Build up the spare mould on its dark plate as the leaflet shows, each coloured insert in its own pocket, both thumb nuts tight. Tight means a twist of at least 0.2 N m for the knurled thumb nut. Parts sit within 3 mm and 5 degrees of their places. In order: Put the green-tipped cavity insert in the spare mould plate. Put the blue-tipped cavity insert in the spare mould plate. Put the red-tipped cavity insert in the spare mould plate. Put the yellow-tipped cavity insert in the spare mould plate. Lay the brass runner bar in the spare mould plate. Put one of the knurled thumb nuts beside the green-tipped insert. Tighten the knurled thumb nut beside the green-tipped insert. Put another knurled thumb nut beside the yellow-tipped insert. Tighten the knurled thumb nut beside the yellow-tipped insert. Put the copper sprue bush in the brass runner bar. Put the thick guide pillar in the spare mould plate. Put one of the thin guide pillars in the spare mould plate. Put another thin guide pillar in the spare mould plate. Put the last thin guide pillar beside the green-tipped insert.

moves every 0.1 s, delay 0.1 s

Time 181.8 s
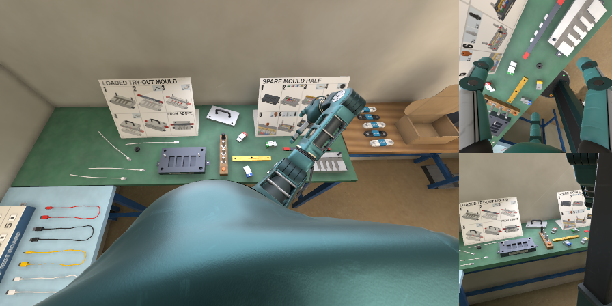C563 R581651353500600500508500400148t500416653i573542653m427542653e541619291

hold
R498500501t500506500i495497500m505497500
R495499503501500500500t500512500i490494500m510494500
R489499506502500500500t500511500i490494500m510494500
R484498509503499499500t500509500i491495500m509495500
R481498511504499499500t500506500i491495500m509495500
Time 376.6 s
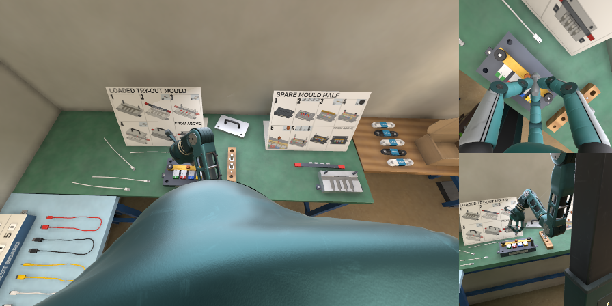C563 R451674335491598518595503532007t500487651i510506651m491505652e491643269

R469500509491484494500i472483476m528482476
R468502509491485493500i472483476m528482476
R466503510491485493500t500524485i472483477m528482477
R465505510492485494500i472482477m528482477
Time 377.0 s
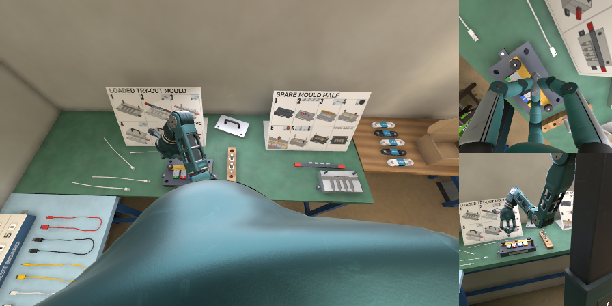C563 R439675338497600506587499549007t500487651i510506651m491505652e481635285

R469510508494487496500i472482477m528482477
R477515506496490498500i472482477m528482477
R488517503498494499500i472482477m528482477
R496515501499497500500i472482477m528482477
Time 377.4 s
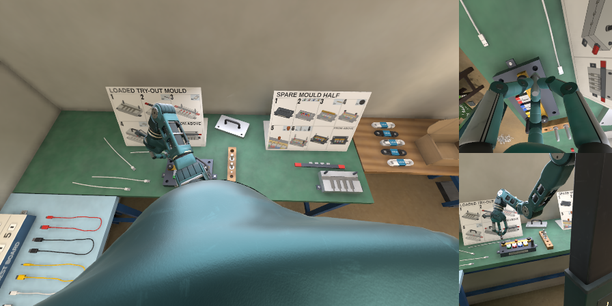C563 R429681341502600499579499561007t500487651i510506651m491505652e473627294

R500511499i472482477m528481477
R501506500i472482477m528481477
R501504500i472482477m528481477
Ri472482477m528481477
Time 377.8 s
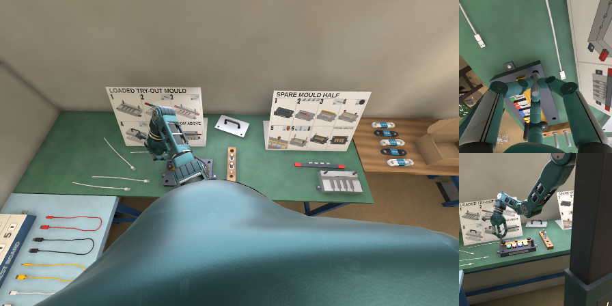C563 R429684341501600499579500562007t500487651i510506651m491505652e473626294

Ri472482477m528481477
Ri472482477m528481477
Ri472482476m528481477
Ri472482476m528481477
R500500500i472482477m528481477
R500502500i472482477m528481477
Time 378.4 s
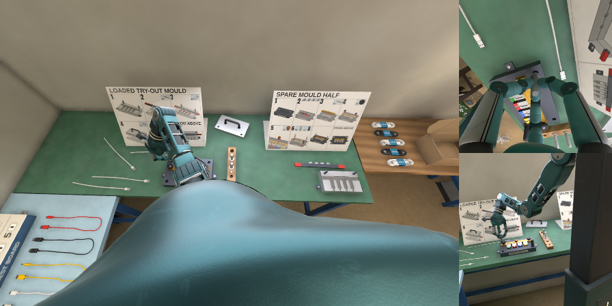C563 R429685341501600499579500562007t500487651i510506651m491505652e473627294

R501503500i472482477m528481477
R501504500i472482476m528481477
R501505500i472482476m528481477
R500505500i472482476m528481477
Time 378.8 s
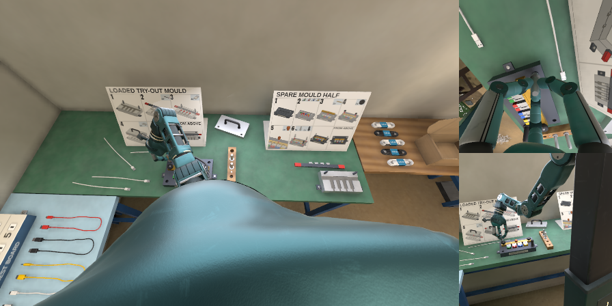C563 R430686341501600499579500562007t500487651i510506651m491505652e473627294

R500505500i472482477m528481477
R500505500i472482477m528481477
R500505500i472482476m528481477
R500505500i472482476m528481477
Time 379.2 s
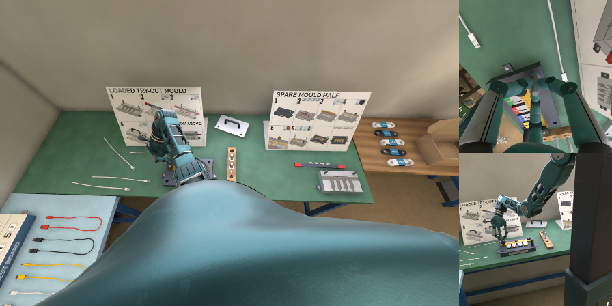C563 R430689341501600499579500562007t500487651i510506651m491505652e473626294

R500504500i472482476m528481477
R500505500i472482476m528481477
R500505500i472482476m527481477
Ri472482476m527481477
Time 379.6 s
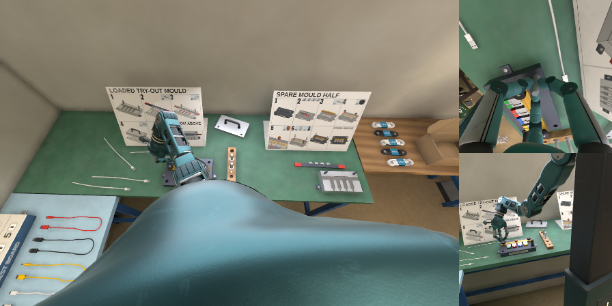C563 R429690341501600499579500562007t500487651i510506651m491505652e472626294

Ri472482477m527481477
Ri472482476m527481477
Ri472482476m527481477
Rt500519489i478486483m521485484
Rt500507497i492495496m508494496
R500501500t500499500i501500500m499500500
Rt500499500
Rt500498500i501501500m499501500
Rt500498499i501501499m499501499
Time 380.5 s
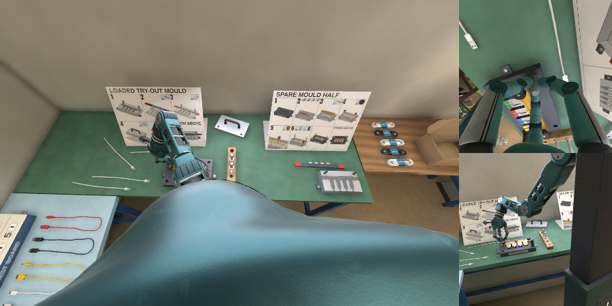C563 R429690341501600499579500562012t500484652i512507652m489506652e473626294

Rt500494500i505503500m494503500
R500495499t500493500i507504500m491505499
R500489499t500496501i505503501m493504500
R500482500i503502501
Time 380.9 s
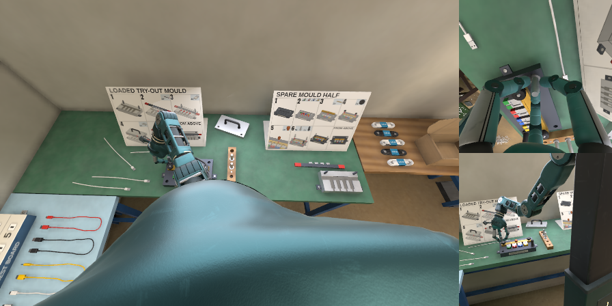C563 R429689341501600499579500562026t500478652i518510652m482511652e473627294

R500480500m499501501
R500485501
hold
hold
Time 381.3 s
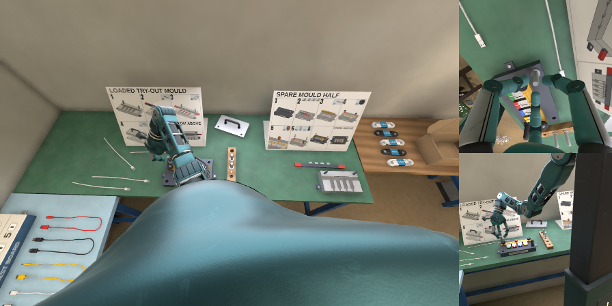C563 R429683341501600499579500562027t500478652i519511652m480511652e473627294

hold
hold
R500495500e500494500
R500486499e500486500
R500479500e500479500
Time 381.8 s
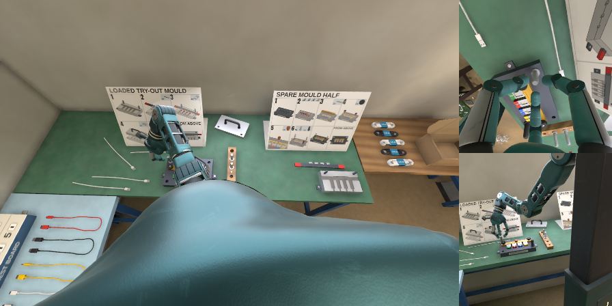C563 R429683341501600499579500562027t500478652i519511652m480511652e473627294

R500478499e500477500
R500482500e500480501
R500490500e500488501
hold
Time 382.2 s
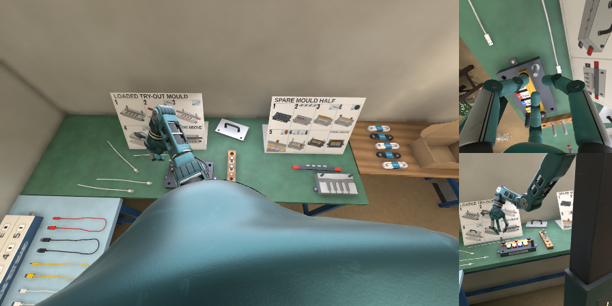C563 R429683341501600499579500562027t500478652i519511652m480511652e473626294

hold
R501492500
R501482500501500501500
R501473500504500504500
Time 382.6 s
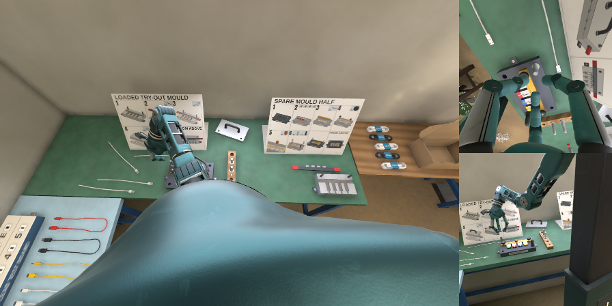C563 R430680341501600499579500562027t500478652i519511652m480511652e473627293

R501468499508500507500
R502467499513500509500
R502468498515501510500
R501467498516501511500
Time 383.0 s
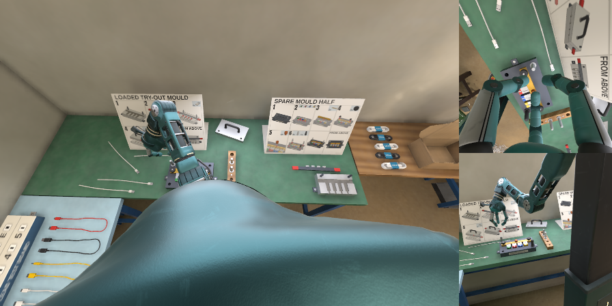C563 R430669341491599513579499562027t500478652i519511652m480511652e477632287

R501464499516500512500
R501460499516499512500
R501457499516499511500
R501455499516498510500
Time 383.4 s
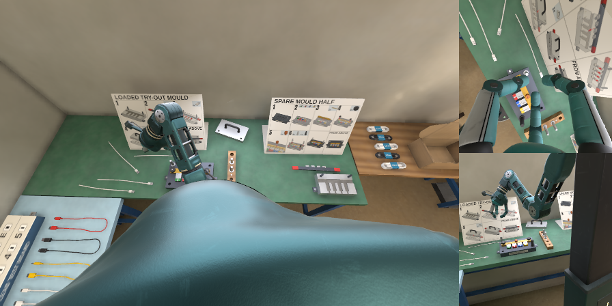C563 R430650341473589537579498561027t500478652i519511652m480511653e481637281

R502454500516498510500
R503452503516499509500
R506451508515501509500
R510452516513503507500
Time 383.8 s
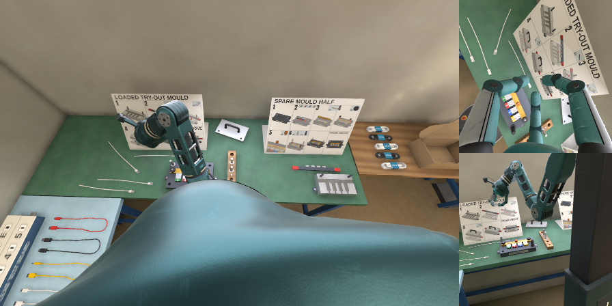C563 R431630343462574555579494562027t500478652i519511652m480511653e483637282

R515455524510505505500
R521464534509507504500
R526476541509508504500
R528488542511509504500
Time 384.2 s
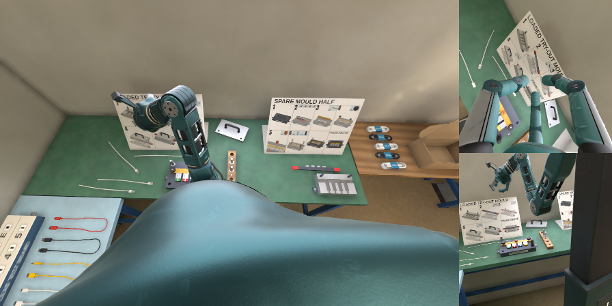C563 R439615356463563568584492554027t500478652i519511652m480511652e485632291

R529495539513509504500
R532500531515509505500
R535502523516509505500
R541503512517510505500
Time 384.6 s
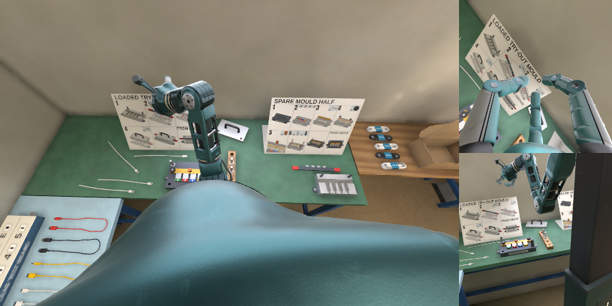C563 R450614369467548581590489542027t500478652i519511653m481511652e492635286

R546502503517510504500
R550501490515510503500
R552501481512510501500
R550501472508510499500
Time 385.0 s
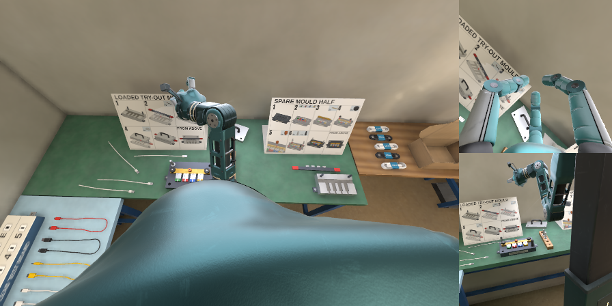C563 R472614368479526594596486525027t500478652i519511653m481511652e499642271

R547503468505511498500
R544508467500511498500
R542514468497511498500
R539524472493510498500
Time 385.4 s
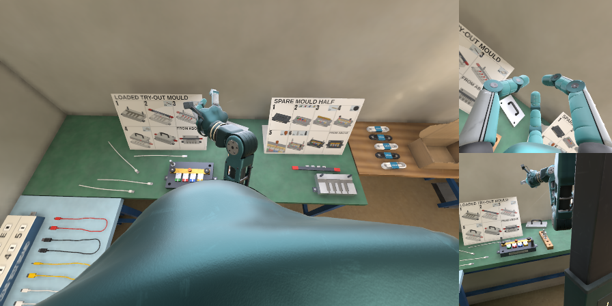C563 R492617355494524597598483511027t500478652i519511653m481511652e500646255

R534534476491509498500
R525541482486507498500
R516542488483505499500
R509537494481503500500
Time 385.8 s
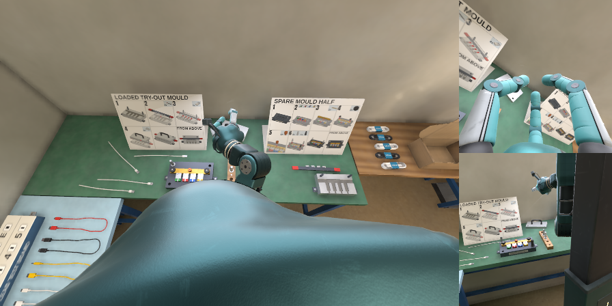C563 R503632347504540591598482504027t500478652i519511653m481511652e498646247

R505532498480501500500
R502528500479500500500
R501526501479500500500
R500529501479499500500
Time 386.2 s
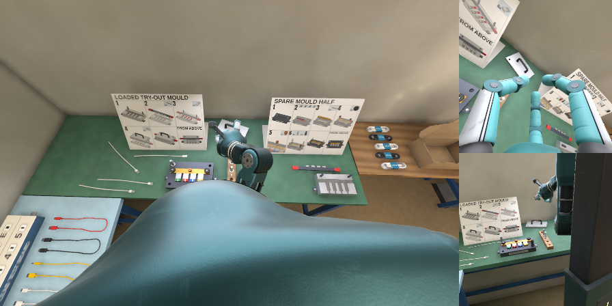C563 R504644345504561579598483508027t500478652i519511653m481511652e501646254

R500533501480498500500
R500541501482498499500
R500547501483498499500
R500549501482499500500
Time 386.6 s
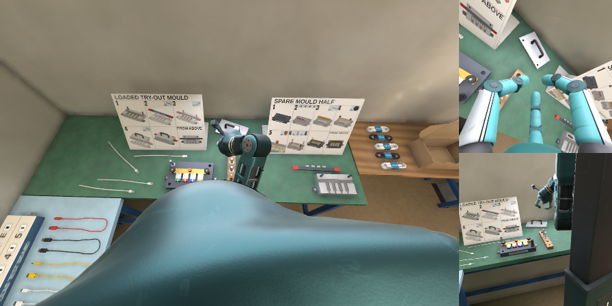C563 R504659345503580560598485514027t500478652i519511653m481511652e503645260

R500546501482499501500
R500540501481500501500
R500535502481500501500
R500531503481500501500
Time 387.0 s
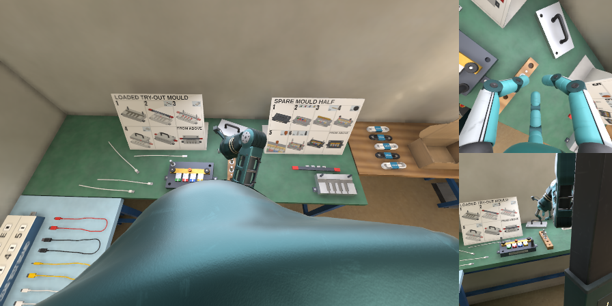C563 R504678345502593537598491518027t500478652i519511653m481511652e504643268

R500528502481501501500
R500522501483501501500
R500516501485501501500
R500511501488500501500
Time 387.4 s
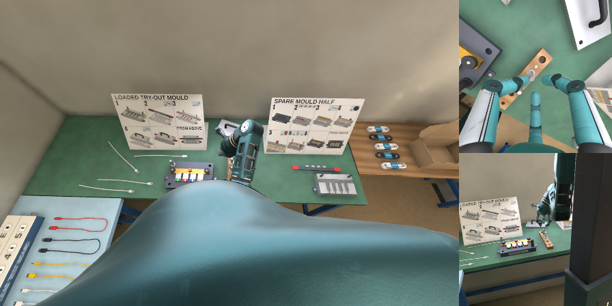C563 R504689345501599512598497519027t500478652i519511653m481511652e506639279

R500507501491500501500
R500504500495500501500
R500502500497500500500
hold
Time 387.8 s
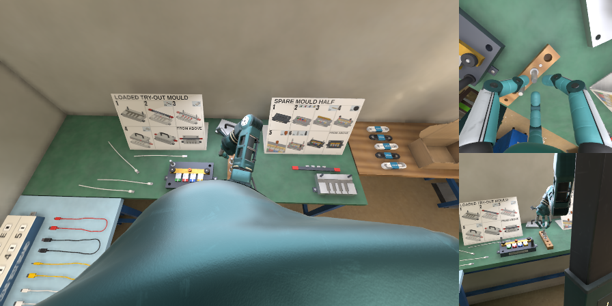C563 R504692345500600500598500519027t500478652i519511653m481511652e507636284

hold
R499507499
R499515497
R500519497
